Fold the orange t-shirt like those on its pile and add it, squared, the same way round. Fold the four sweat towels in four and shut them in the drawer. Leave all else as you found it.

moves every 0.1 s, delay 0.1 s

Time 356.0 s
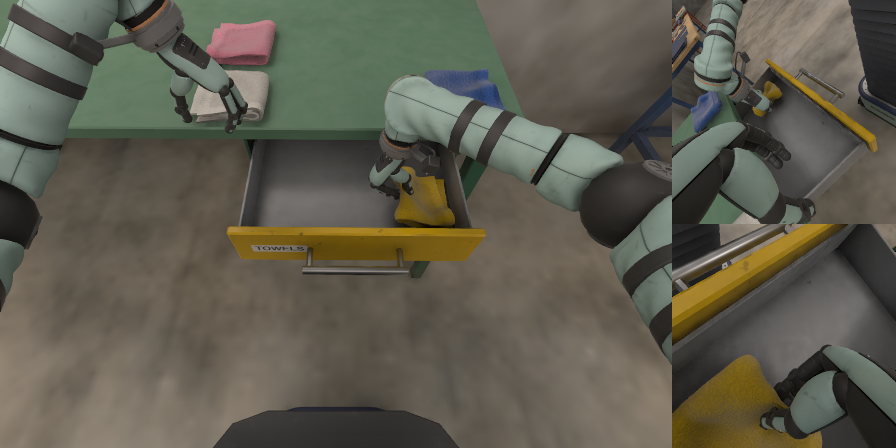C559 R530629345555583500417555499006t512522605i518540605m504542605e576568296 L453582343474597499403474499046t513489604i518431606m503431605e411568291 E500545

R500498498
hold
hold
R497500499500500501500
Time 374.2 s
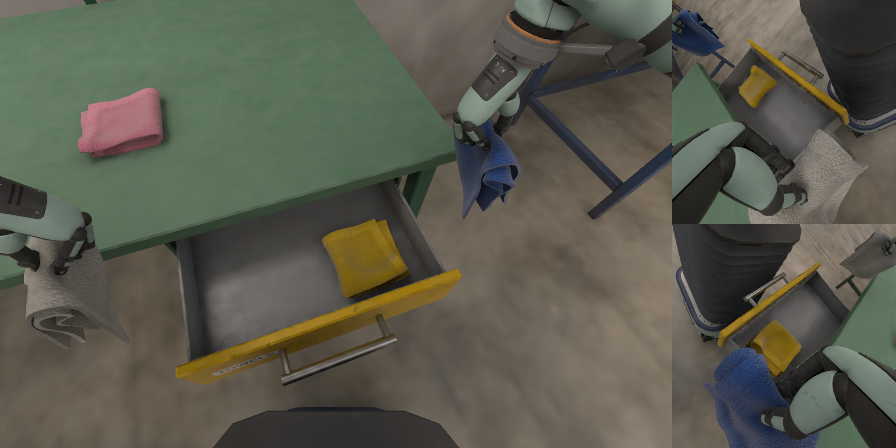C559 R550582331540590515415543469005t514523605i519540605m504541605e605548288 L427582285460590486415457469005t512477605i518461605m503459606e369558246 E500545

R501524497500500499500 L501523497e503522497
R500520498 L501520498500500501500e504519498
R501516498 L501517498e504517498
R501513498 L500513498e504515498
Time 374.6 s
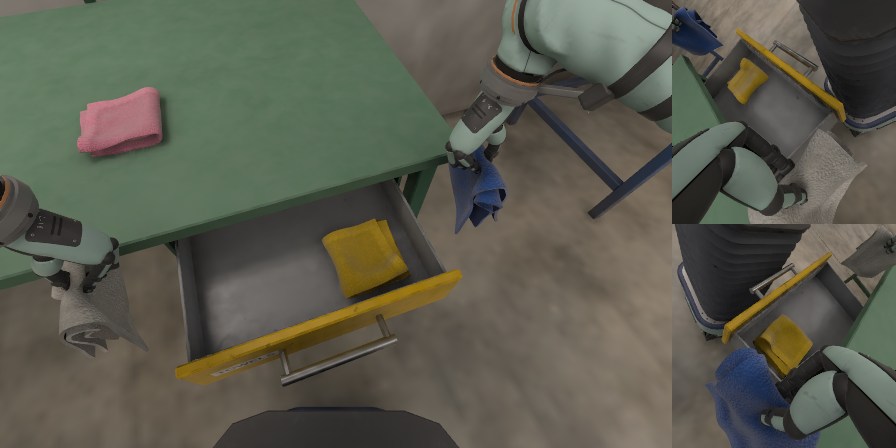C559 R551591330541590515415543469005t514523605i519540605m504541605e605554287 L427592284459590485415456469005t512477605i518461605m503459606e371567244 E500545

R500510498 L500509499
R500504499 L500504499
hold
hold
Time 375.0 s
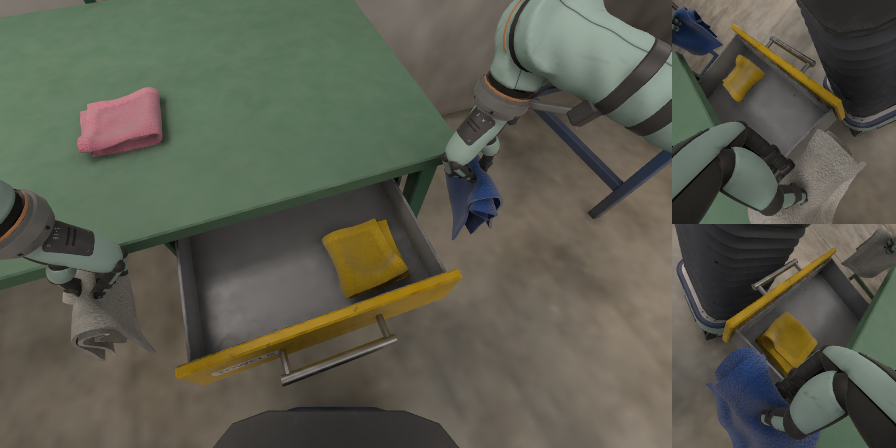C559 R550594330541590515415543469005t514523605i519540605m504541605e605556286 L427594284459590485415456469005t512477605i518461605m503459606e371569243 E500545

hold
hold
hold
R500499500 L500499500
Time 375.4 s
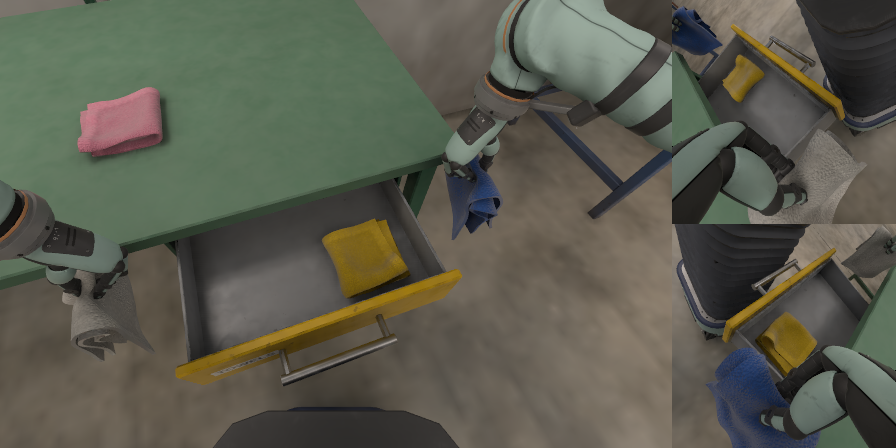C559 R550594330541590515415543469005t514523605i519540605m504541605e605556286 L427594284459590485415456469005t512477605i518461605m503459606e371569243 E500545

hold
R500498500 L500498499
hold
hold
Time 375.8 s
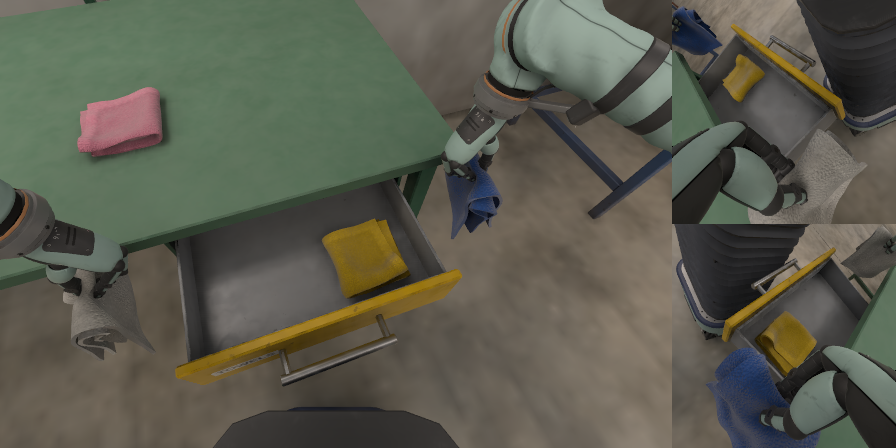C559 R550594330541590515415543469005t514523605i519540605m504541605e605556287 L427594284459590485415456469005t512477605i518461605m503459606e371569243 E500545

hold
L500502499500500501500
L500505499
L501507499499500501500
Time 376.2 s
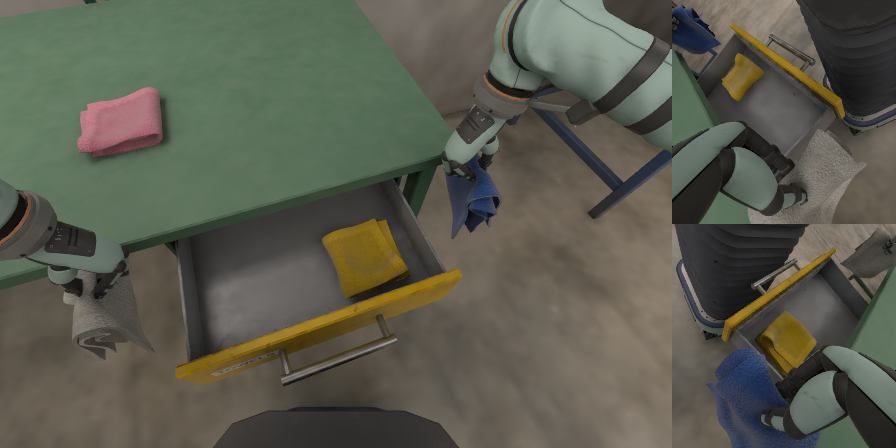C559 R550594330541590515415543469005t514523605i519540605m504541605e605556287 L427596284458590485416456469005t512477605i518461605m503459606e371570243 E500545

L502509499
L502510500500500502500
L503511500
L504513500500500502500
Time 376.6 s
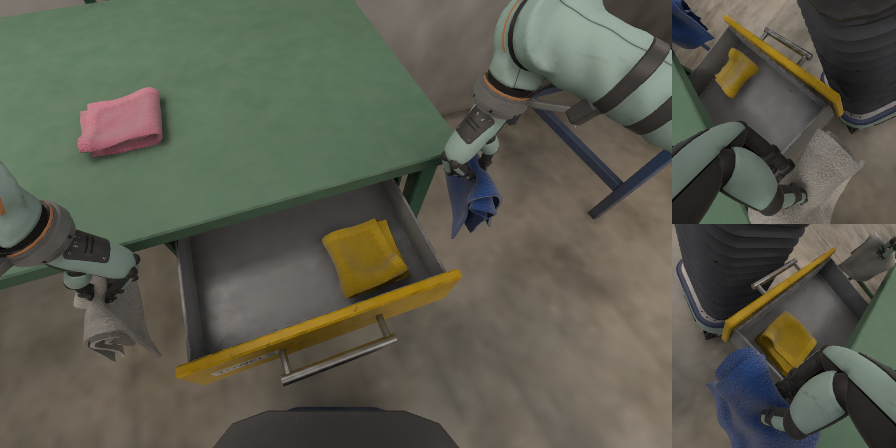C559 R550594330541590515415543469005t514523605i519540605m504541605e605556287 L428601284457589484417454470005t512477605i518461605m503459606e373574243 E500545

L505514500499500502500e508515505
L507514502499500503500t505464485
L510514503499500503500
L514511504499500503500
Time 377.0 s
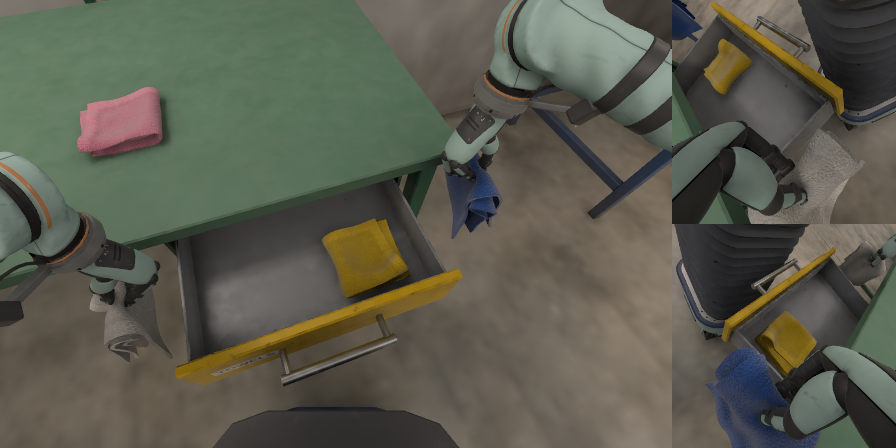C559 R550594330541590515415543469005t514523605i519540605m504541605e605556287 L431608285453587483419450470005t512477605i518461605m503459606e376579246 E500545

L516508505500500503500
L517505505500500502500
L518504505499500502500
L518504506e516509520
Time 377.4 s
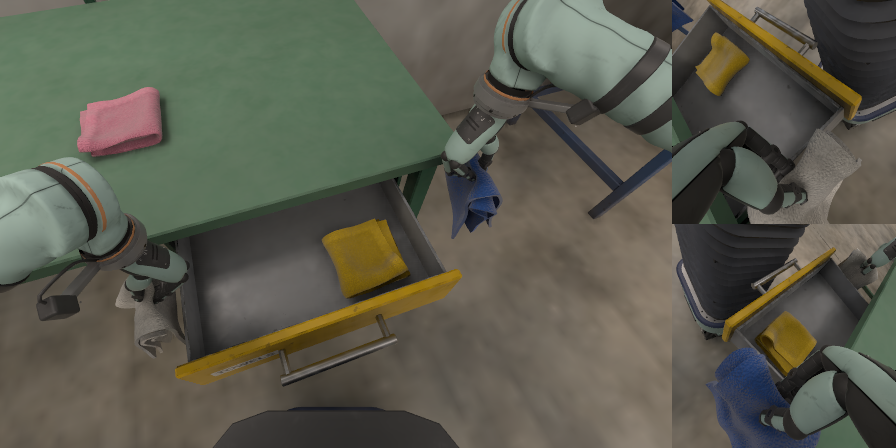C559 R550594330541590515415543469005t514523605i519540605m504541605e605556286 L438612288449584482421446471005t512477605i518461605m503459606e381580255 E500545

L518505506500500501500e517510517
L518506505500500502500e516508517
L518505505
L518506506500500501500
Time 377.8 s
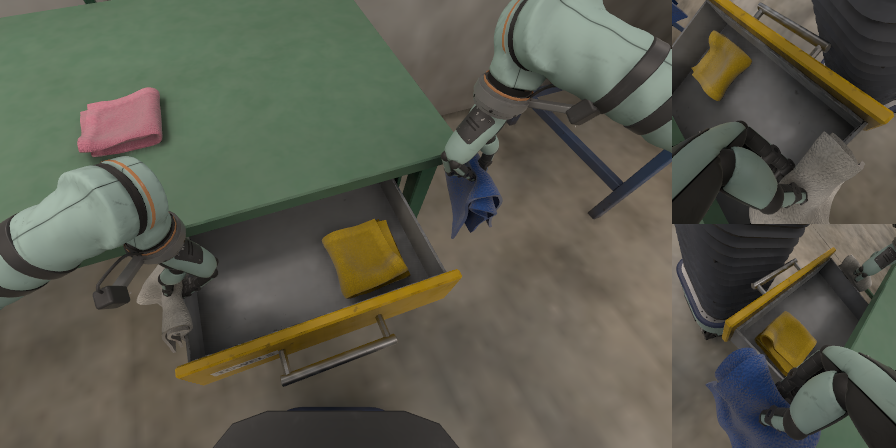C559 R550594330541590515415543469005t514523605i519540605m504541605e605556286 L446615291447583481422444471005t512477605i518461605m503459606e388584263 E500545

L517506506499500501500
L517506505
L517507505500500501500
L516507505
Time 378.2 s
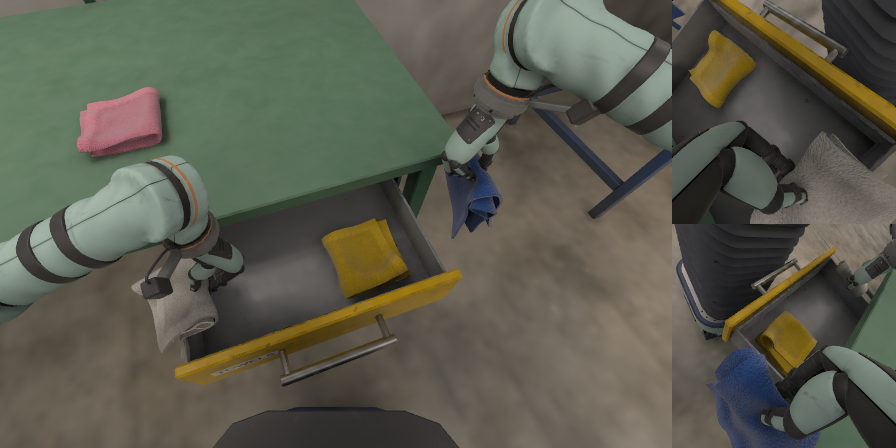C559 R550594330541590515415543469005t514523605i519540605m504541605e605556286 L453618294446582480423442472005t512477605i518461605m503459606e394586269 E500545

L516508505e518513504
L516508505e518515503
L516508504
L515509504501500499500
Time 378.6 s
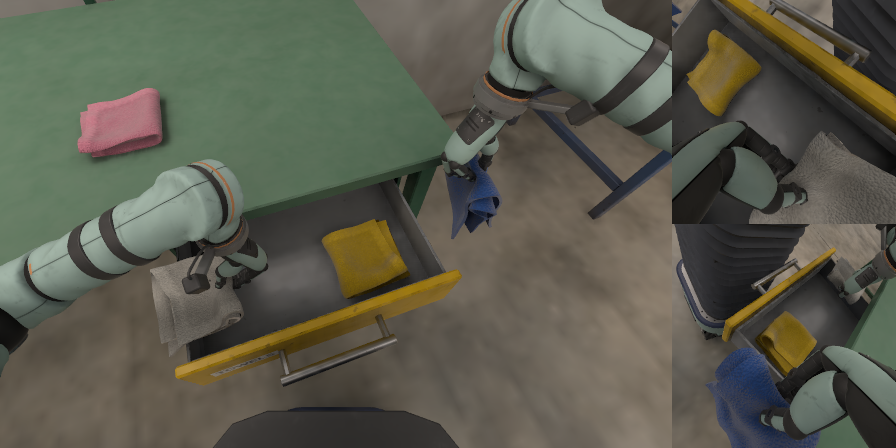C559 R550594330541590515415543469005t514523605i519540605m504541605e605556286 L460623297446582480423442472005t512477605i518461605m503459606e402591271 E500545

L514509505501500498500
L514508504501500497500
L513507504
L511506504501500498500
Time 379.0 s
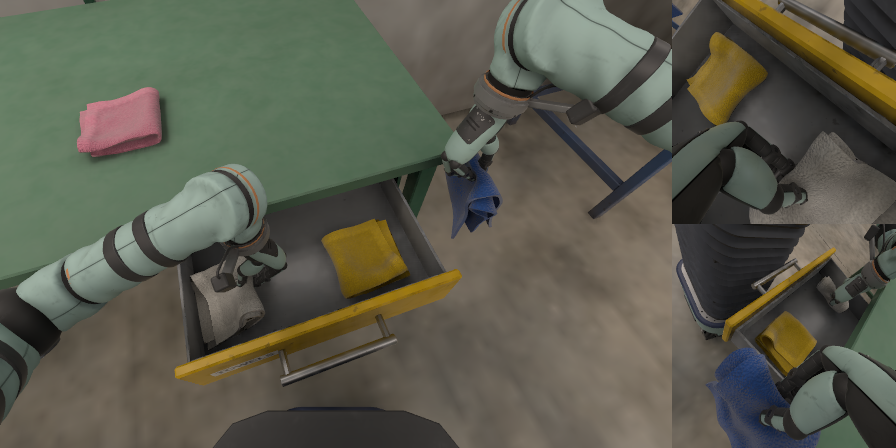C559 R550594330541590515415543469005t514523605i519540605m504541605e605556286 L467627299448583480422445471005t512477605i518461605m503459606e408596271 E500545

L510506503502501497500
L509505502502500497500
L508504502501500498500e511510495
L507503502501500498500i496520489
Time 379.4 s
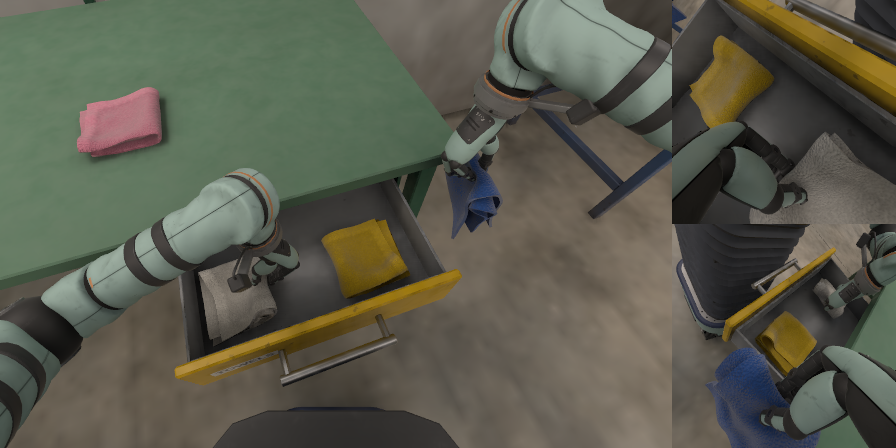C559 R550594330541590515415543469005t514523605i519540605m504541605e605556286 L471630301451585482420448471005t512477605i518461605m503459606e412600269 E500545

L506502501501500498500
L503500500
Lt505464484
hold
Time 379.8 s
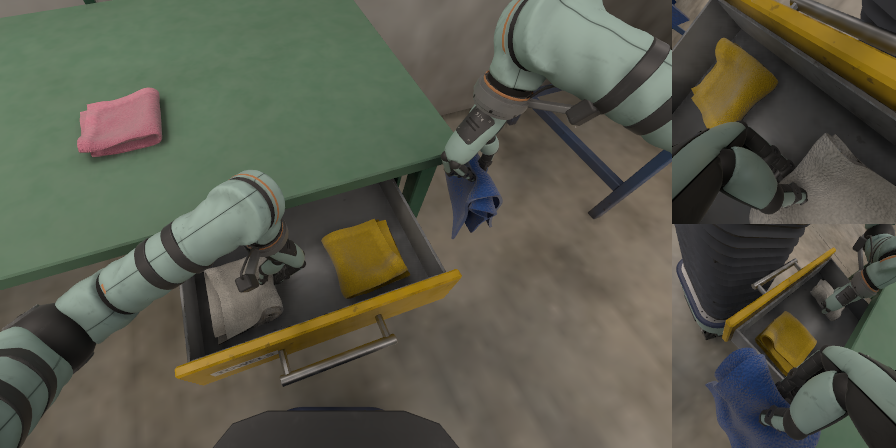C559 R550594330541590515415543469005t514523605i519540605m504541605e605556286 L473631301453586483419450470005t512477605i518461604m503459606e414601269 E500545

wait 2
Lt504467487i497517491m501510494
Lt502482494i499501498m500497498
Lt501503499i500482502m500483500
Lt501512499i500476501m500479500
Lt501515499i499473499m500482499
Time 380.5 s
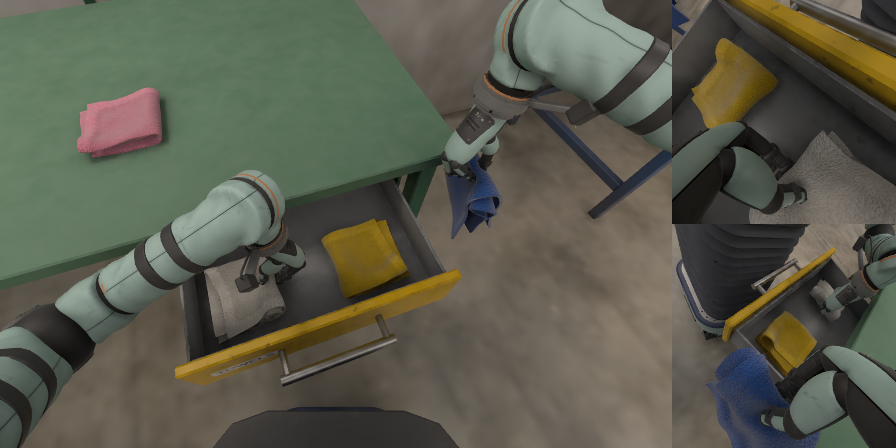C559 R550594330541590515415543469005t514523605i519540605m504541605e605556286 L473631301453586483419450470014t512476605i518451606m503449606e414601269 E500545

Li499483498m500486499
Lt500504500i500493499m500493499
Li500501500m500497500
hold
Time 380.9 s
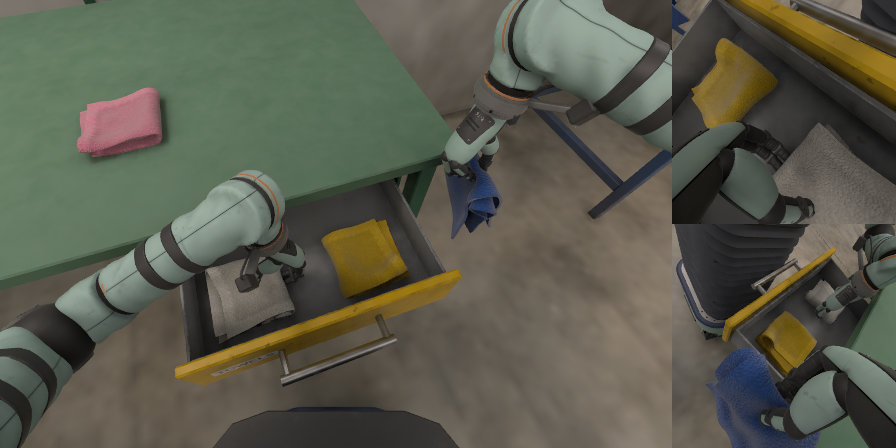C559 R550594330541590515415543469005t514523605i519540605m504541605e605556286 L473631301453586483419450470045t513489604i517431605m503433605e414601269 E500545

hold
hold
hold
L504498501500500499500t500501500i500498500m500498500
L509497503501500498500
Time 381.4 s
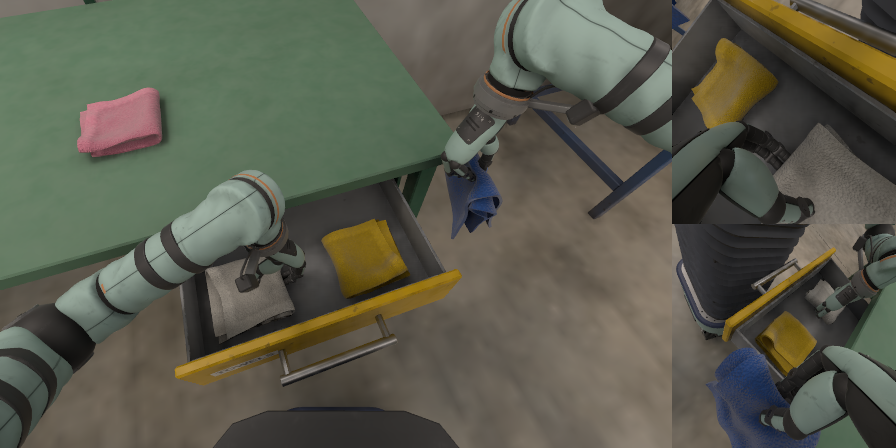C559 R550594330541590515415543469005t514523605i519540605m504541605e605556286 L473631302453586483419450470043t513489604i517433605m503433605e414601269 E500545

L512495504501500497500
L514492504502500496500t500501500
L513486504503500494500
L510479503503500493500
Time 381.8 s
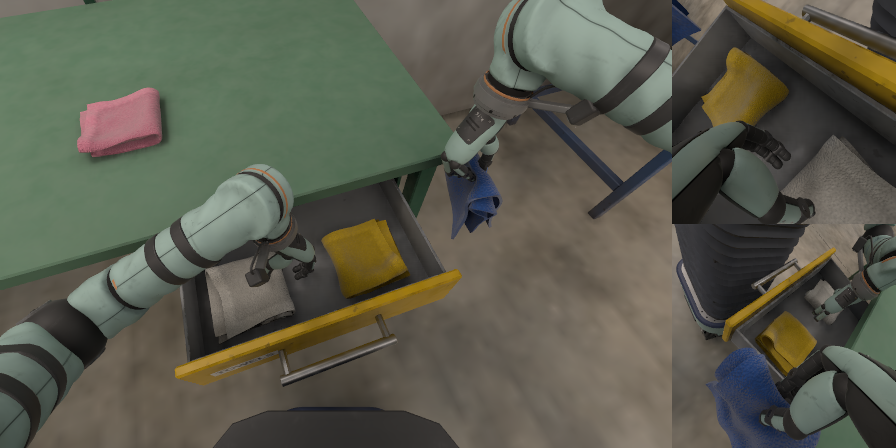C559 R550594330541590515415543469005t514523605i519540605m504541605e605556286 L479629304457589485416455469045t513489604i517432605m503431605e418601271 E500545

L504476500502500493500e499496504
L498474498502500494500e495495503
L495473498502500495500e491492505
L494473497501500495500e490490506
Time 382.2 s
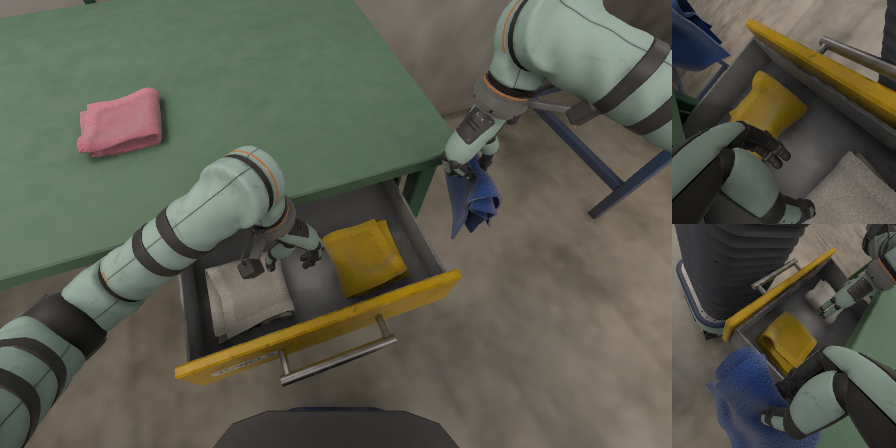C559 R550594330541590515415543469005t514523605i519540605m504541605e605556286 L480618304466593488412464468046t513490604i517432605m503431605e415598273 E500545

L493474497501500496500
R500498499501500499500 L492475497501500497500
L490475497501499498500
L488476497500499498500
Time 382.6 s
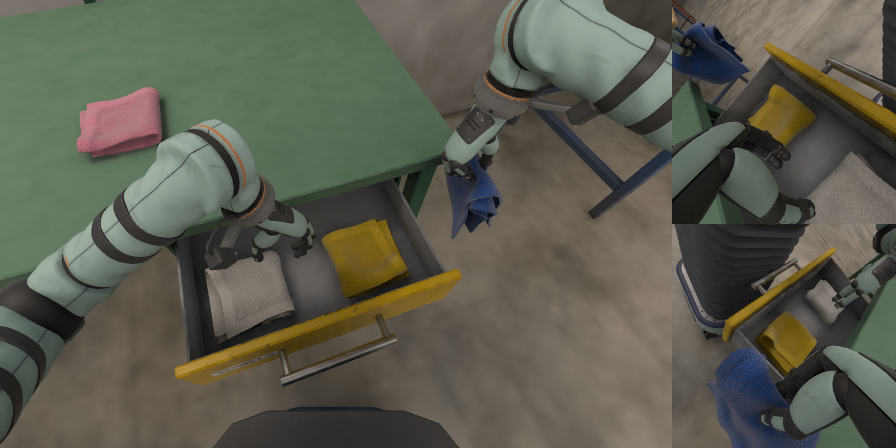C559 R550594330541590515416544469005t514523605i519540605m504541605e605556286 L477607303472596490410470467046t513490604i517432605m503431605e409592276 E500545

L487477498e487486504
L486478498500499499500e488487502
L486480498501499499500
L488484498500500499500
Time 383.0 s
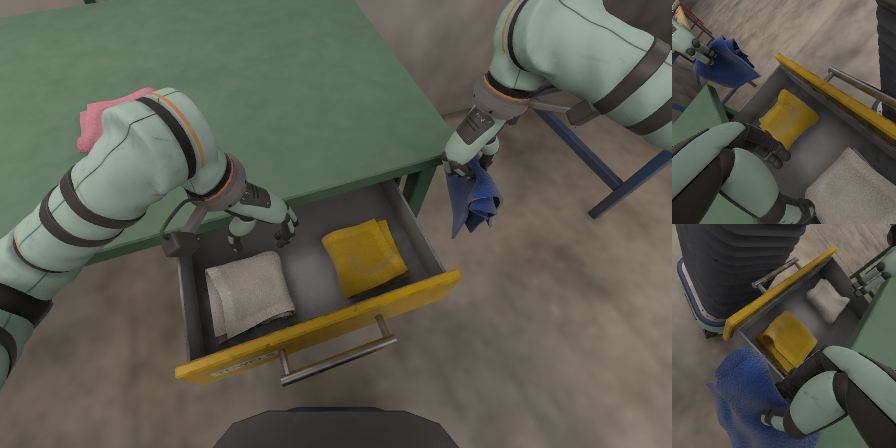C559 R550594330541590515416544469005t514523605i519540605m504541605e605556286 L472598303474596491410473466046t513490604i517432605m503431605e403586277 E500545

L490488498500500499500
L492490499
L495494499
hold
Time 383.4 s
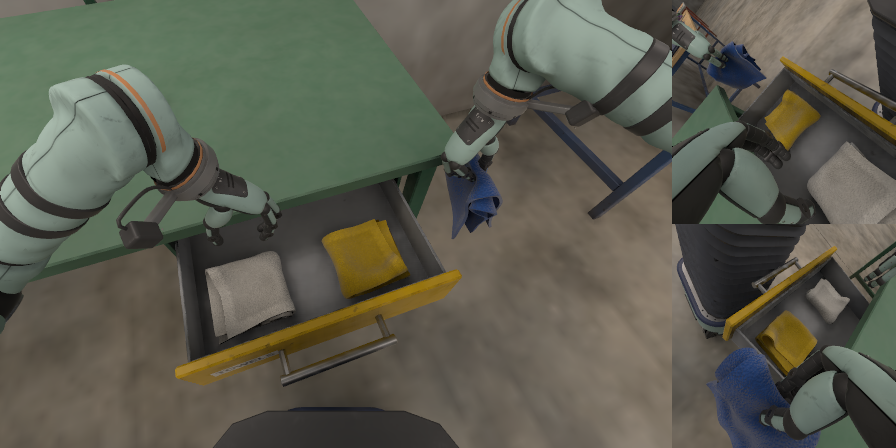C559 R550594330541590515416544469005t514523605i519540605m504541605e605556286 L468593303476597491410474465046t513490604i517432605m503431605e399582277 E500545

hold
hold
R500502499 L497496501
R499505499 L493494503
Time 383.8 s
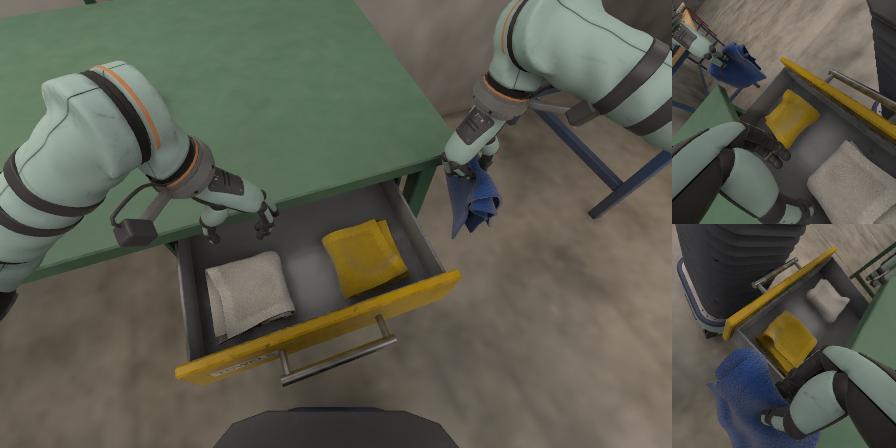C559 R550595330541590515416544469005t514523605i519540605m504541605e605556286 L467593303476597491410474465046t513490604i517432605m503431605e399582277 E500545

R499507499500500499500 L491493505
R499508498 L489492506
R498510498501500498500 L488491507
R498511498 L486491509e496498499
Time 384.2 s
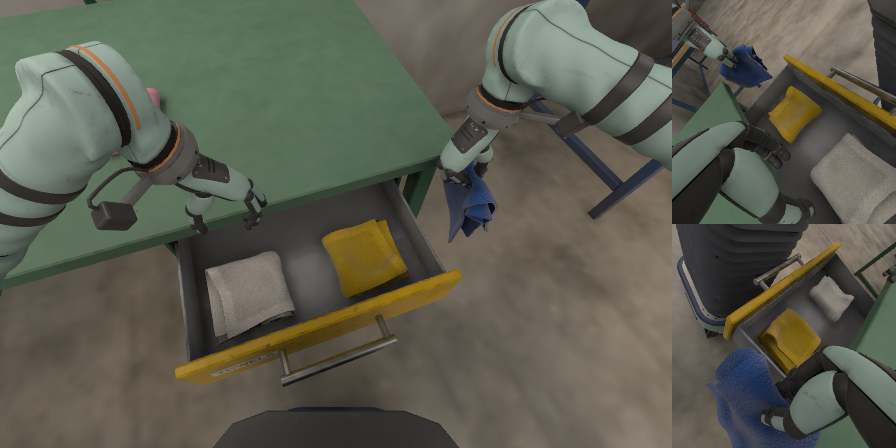C559 R550600330543589516416546469005t514523605i519540605m504541605e604559286 L462590306476597491410474465046t513490604i517432605m503431605e396579276 E500545

R497512497501500498500 L485490510
R495513497501500498500 L484489511
R493514497501500497500 L482489513
R491514496501500497500 L481489514
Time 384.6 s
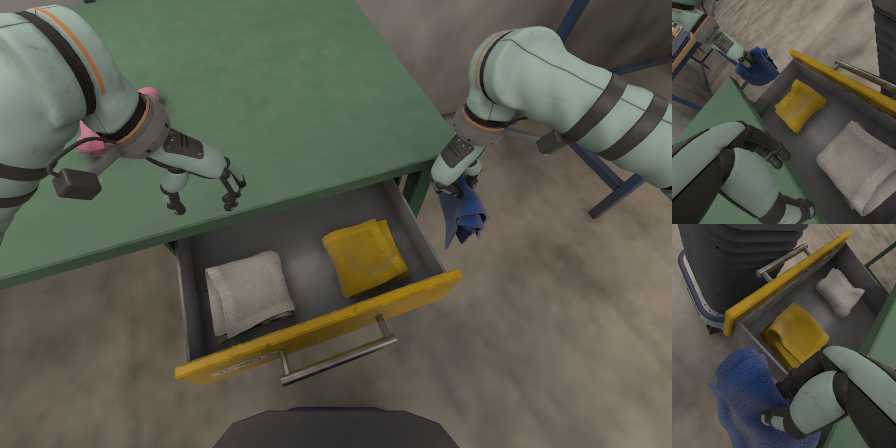C559 R548606329546587517418549470005t514523605i519540605m504541605e602562287 L455586311476597491410474466046t513490604i517432605m503431605e393576275 E500545

R488512494501500497500 L480491516
R486509493501500498500 L481492517e500498500
R484506493501500498500 L482494518e502500502
R483504493501500498500 L482496518e502500503
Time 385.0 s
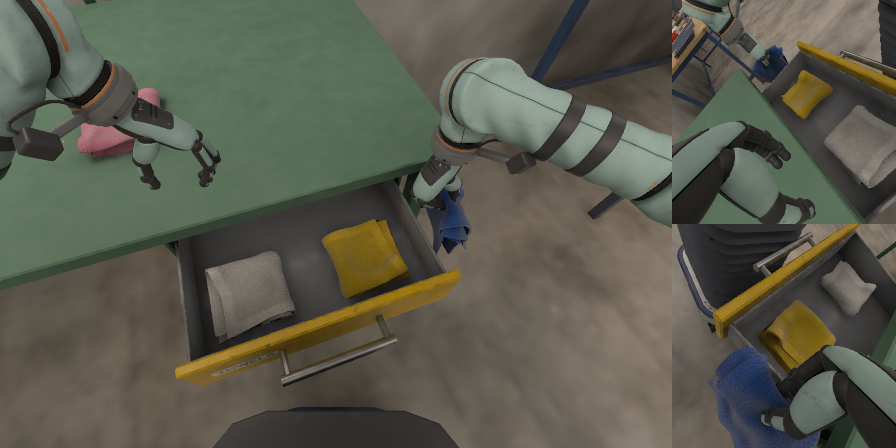C559 R542611327549585518420552471005t514523605i519540605m504541605e598565288 L446583319476597490410474466046t513490604i517432605m503431605e392574275 E500545

R482504493501500498500 L483498519
R483503493501500498500 L483498520
R483503492501500498500 L484499520
R483504492e486508504 L484499520
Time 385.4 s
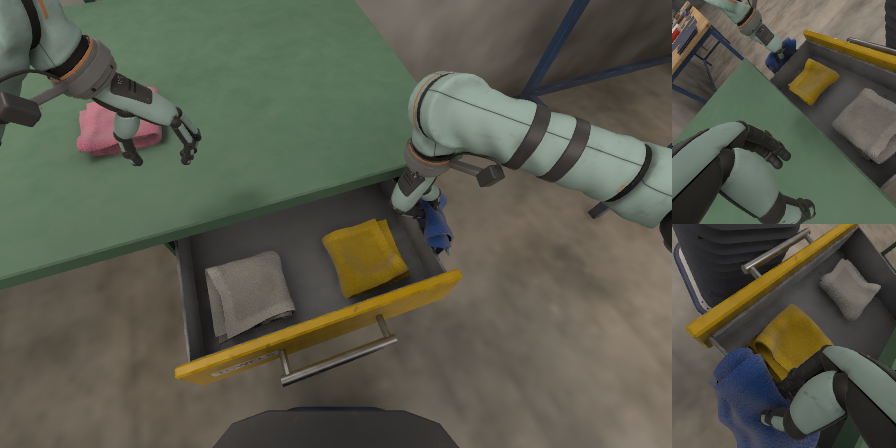C559 R534613324552583519422555471005t514523605i519540605m504541605e593566291 L439583328476597490410474466046t513490604i517432605m503431605e393573276 E500545

R484504492501500499500 L485499520
R483504492501500498500 L485499520
R483504493 L485500521e512501510
R484504493 L485500521e514501511
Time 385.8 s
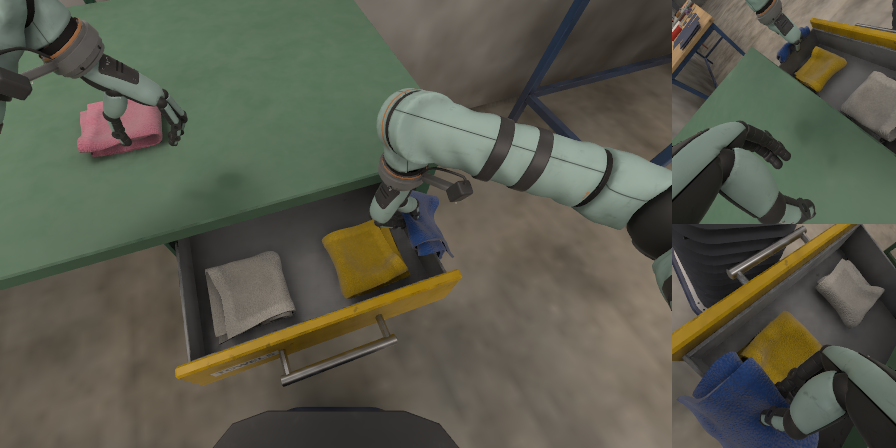C559 R527616321554582519423557472005t514523605i519540605m504541605e587569293 L431583338476597490410474466046t513490604i517432605m503431605e396572280 E500545

R483504493 L485500521
R483503493 L485500521
R484503492 L486500521
R484504492 L487500521
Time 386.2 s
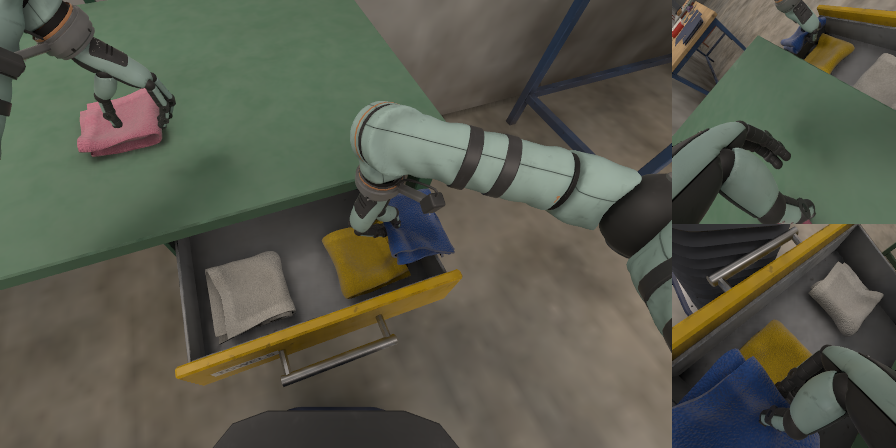C559 R519618318554582519423557472005t514523605i519540605m504541605e581570295 L424584348476597490410474466046t513490604i517432605m503431605e401570284 E500545

R484505493500500501500 L487501521
R484505493500500502500 L488502522
R485505493499500502500 L489503520
R487504493499500502500 L491504518
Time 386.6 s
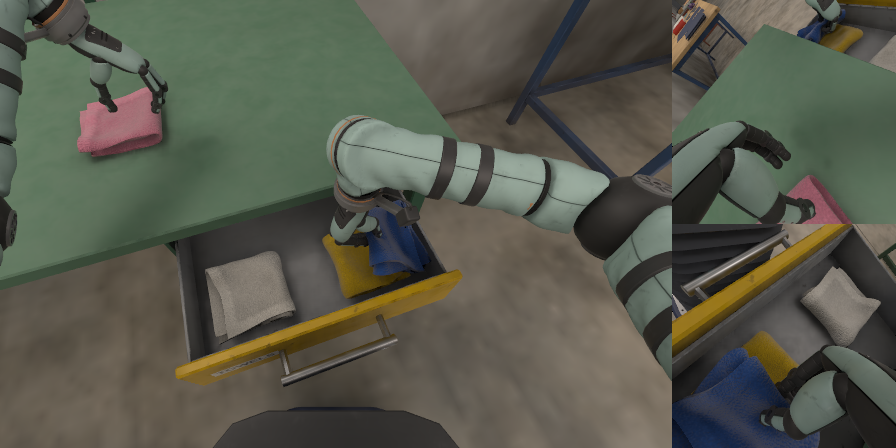C559 R512621315552583519422555472005t514523605i519540605m504541605e576573295 L418586358476597490410474466046t513490604i517432605m503431605e408565290 E500545

R488503494500500503500 L494505516
R490503495500500503500 L495506514
R491502495499500502500 L496505512
R492501496499500502500 L497504510
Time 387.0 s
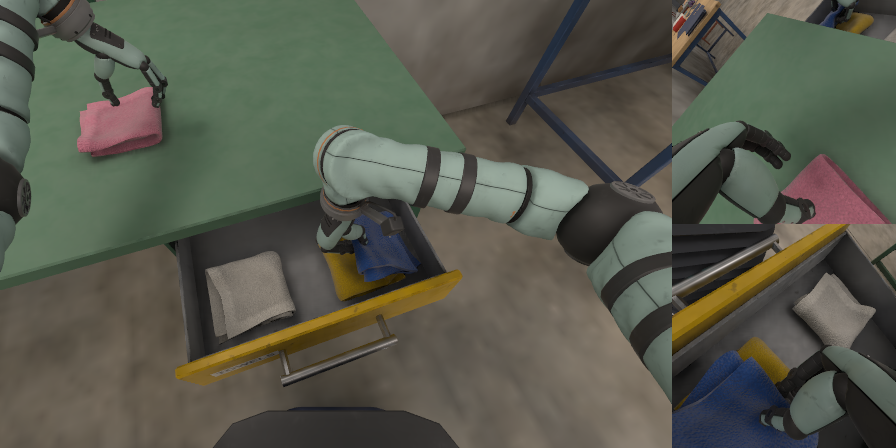C559 R506623313549585518420552471005t514523605i519540605m504541605e573575295 L415590365476597490410474466046t513490604i517432605m503431605e413559294 E500545

R493501496499500502500e494508497 L497503508501500500500
R494501496500500502500 L498502506
L500500502
hold
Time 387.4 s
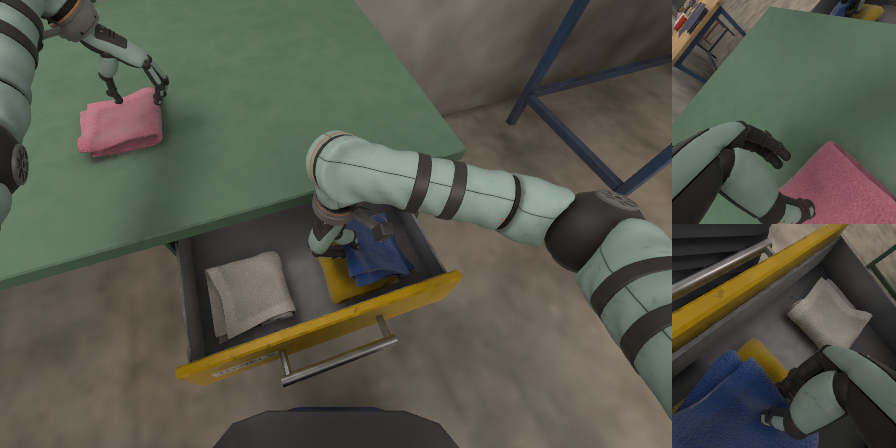C559 R504624312547587517419550471005t514523605i519540605m504541605e571577294 L414592369476597490410474466046t513490604i517432605m503431605e417551297 E500545

hold
hold
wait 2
L501500496
Rt501524491i498488494m500497497 L501503496
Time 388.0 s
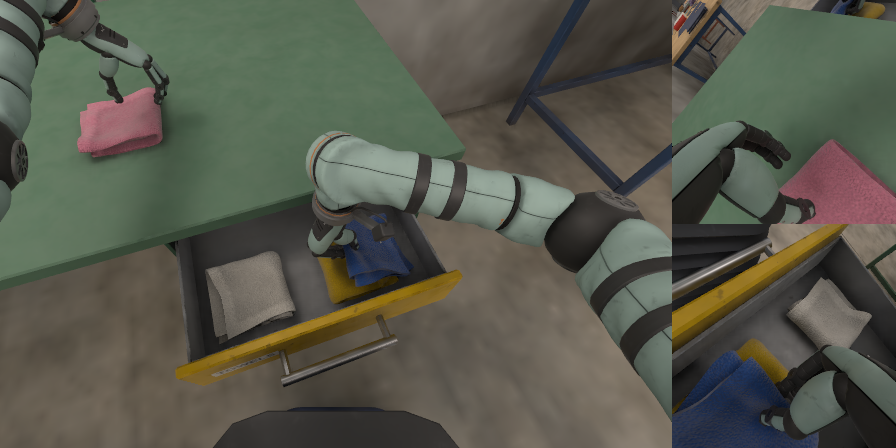C559 R504624312547587517419550471005t514523605i519540605m504541605e571577294 L413592369476597491410474466046t513490604i517432605m503431605e417551297 E500545

Rt499506498i500508500m499511500 L502505497
Rt499491500i500521501m499520500 L502506497500499500500
Rt499487500i501522500m500523500 L501507496
Rt499485500i500521499m500519499 L501507496
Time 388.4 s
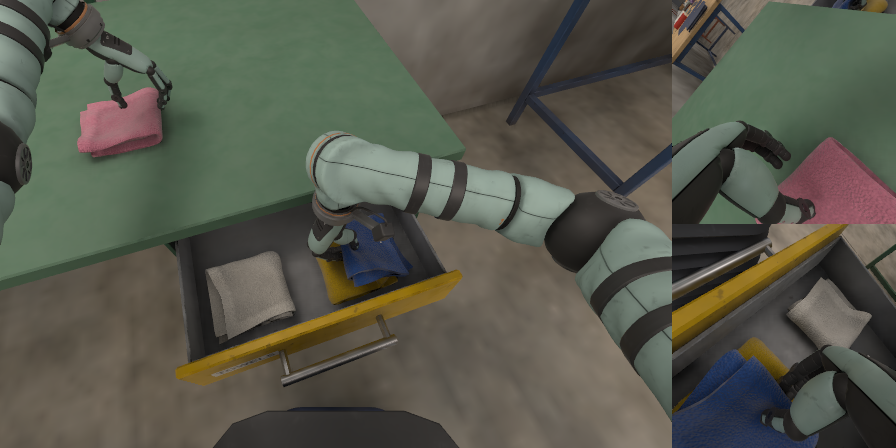C559 R504624312547587517419550471026t513519605i518557606m503558605e571577294 L413596369476597490410474465046t513490604i517432605m503431605e417553297 E500545

Rt500492500i500512499m500510500 L501507496
Rt500497500i500505500m500503500 L501507497
Rt500501500i500500501m500499500 L502507497
Rt500501500i500499500 L502506496500499501500
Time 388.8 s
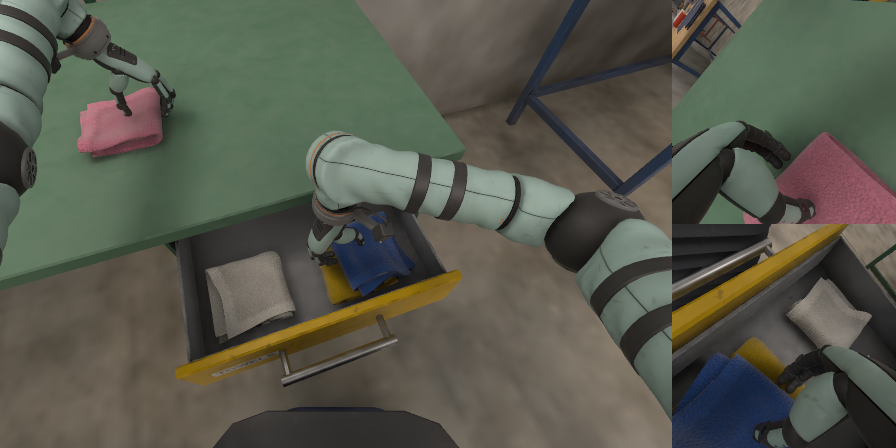C559 R504624312547587517419550471044t512511604i518568606m503568605e571577294 L414600370476597490410475465046t513490604i517432605m503431605e418553297 E500545

Rm500499500 L501505496
L501503496
L502500496
hold
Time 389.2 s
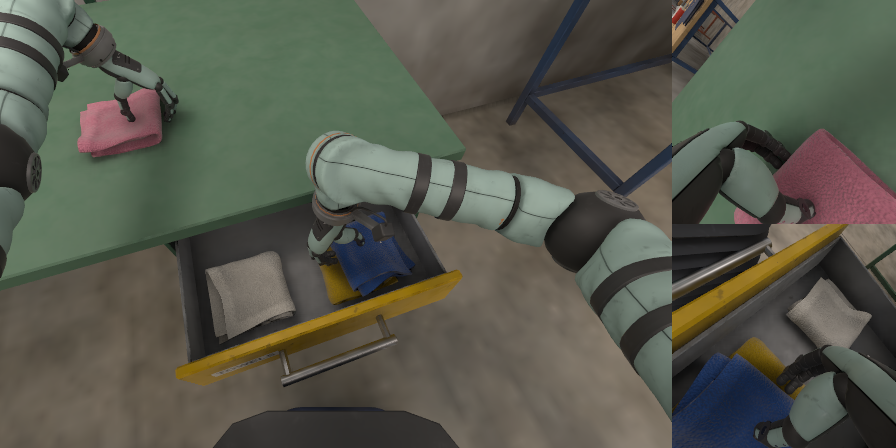C559 R504624312547587517419550471043t513512604i518567605m503567605e571577294 L413602369476596490410474464046t513490604i517432605m503431605e418555297 E500545

hold
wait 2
R497498498499500501500 L501498496t500495500i500505500m500505500
R492497496499500502500 L500498495
R489495495499500502500 L499497495t500495500i500505500
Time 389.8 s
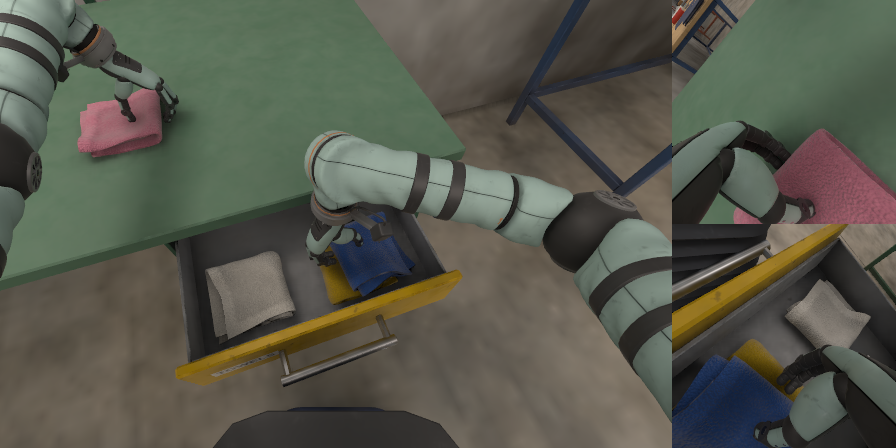C559 R502624311546587516418549470043t513512604i518567605m503567605e570577294 L413602369476596490410474464040t513487605i517435605m503434605e418555297 E500545

R488493495499500503500 L499498495t500495500i500505500m500505500
R488489494499500505500 L499498496i500505500
R489485494498500506500 L499498496t500496500i500505500m500505500
R494480496498501506500 L500498495t500496500i500505500m500505500
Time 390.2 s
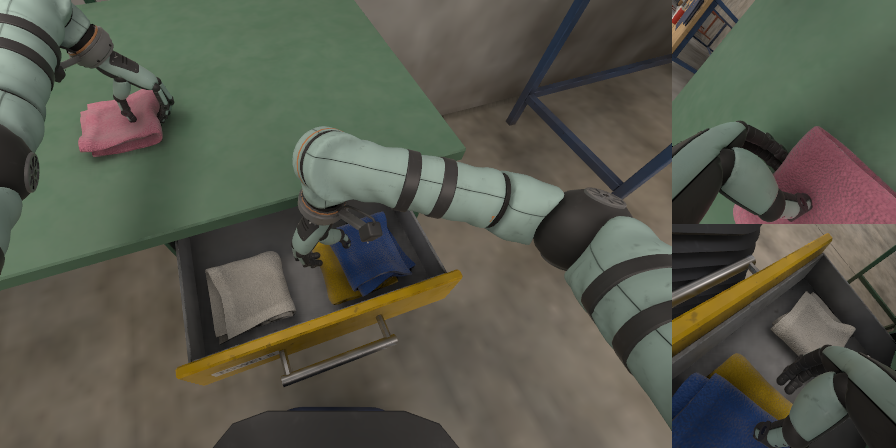C559 R496620309540590514415543469043t513512604i518567605m503567605e568577295 L412602369476597490410474464031t513484605i517440605m503439605e417554297 E500545

R500477498498501506500 L500498495t500495500i500505500
R504476499498502505500 L499498495t500495500i500505500m500505500
R506476499499503505500 L499498495t500495500i500505500m500505500
R507476499499503505500 Lt500495500i500505500
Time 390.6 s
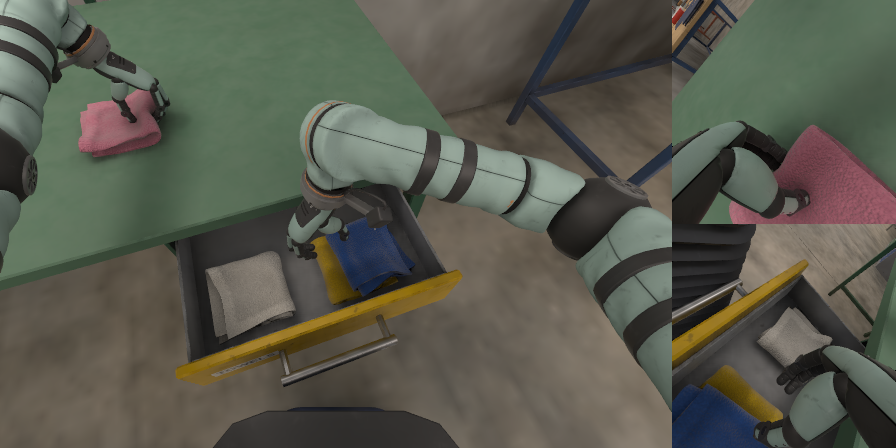C559 R497610309533594511411535471043t513512604i518567605m503567605e572572296 L411602369476596490410474464022t513479605i517446605m503445605e416555296 E500545

R509477499498503504500 L500498496t500494500i500505500m500505500
R511478500498504504500e513495499 L499498495t500494500i500506500m500505500
R512478500499505505500 L499498495t500493500i500506500m500505500
R513480500499506505500 Lt500492499i500507499m500506499
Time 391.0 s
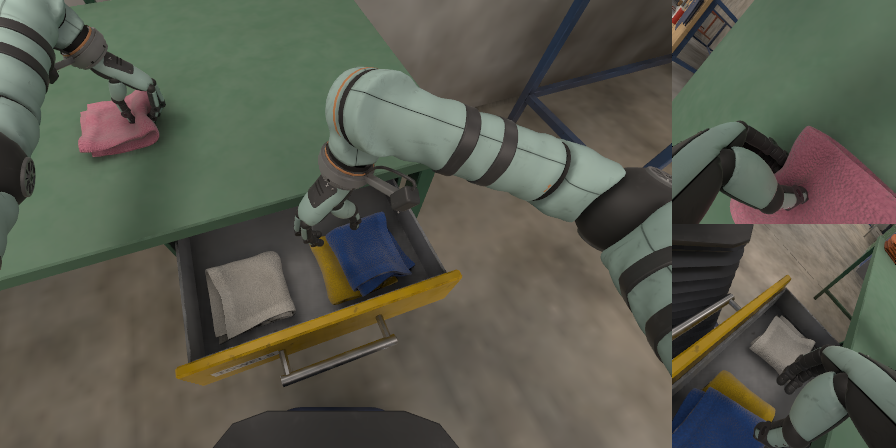C559 R501600309526596507407527476043t513512604i518567605m503567605e578569296 L410602368476596490410474464015t512476605i518450606m503449606e416556296 E500545

R515482501499506504500 L500498496t500491499i500508499m500506499
R517483501499506504500 Lt500496499i500508499m500506500
R517484501499506504500 Li500506499m500506500
R515487501499505503500 Li500503498m500507499
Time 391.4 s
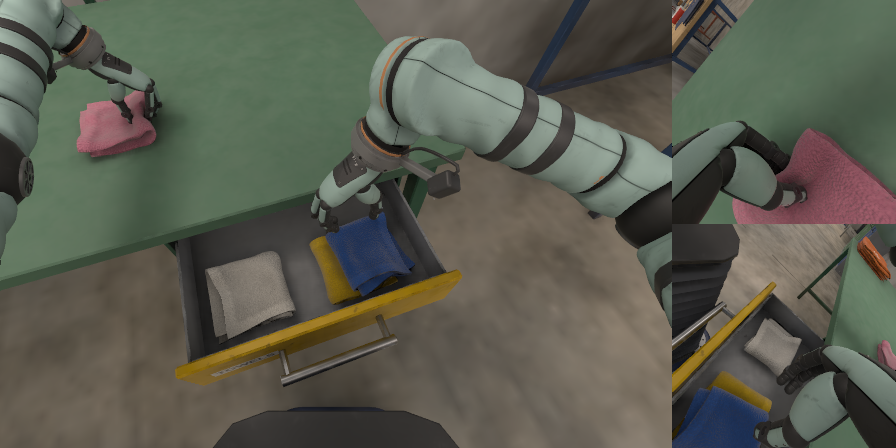C559 R507593309520598504403521484043t513512604i518567605m503567605e587566294 L410602368476596490410474464011t512477606i518454607m503453607e416555296 E500545

R514489501500504502500 Li500501499m500508499
R511491500500503502500 Lm500508499
R509493500499502502500 Lt501488497i499506498m501504498
Lt502476492i499514495m501507495
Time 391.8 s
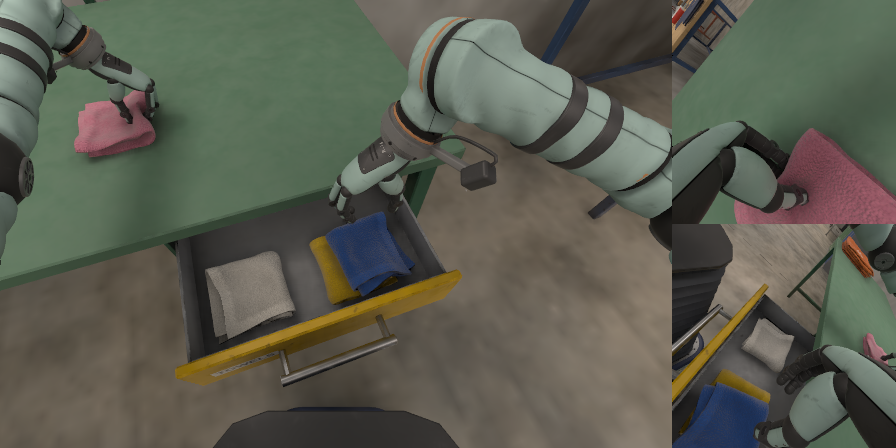C559 R512589310517599502402517489043t513512604i518567605m503567605e593565292 L410602368476596490410474464010t512478606i518453606m503457607e416555296 E500545

Lt504466486i498521491m502510493
Lt505464484i498521490m501512493
hold
L501498496
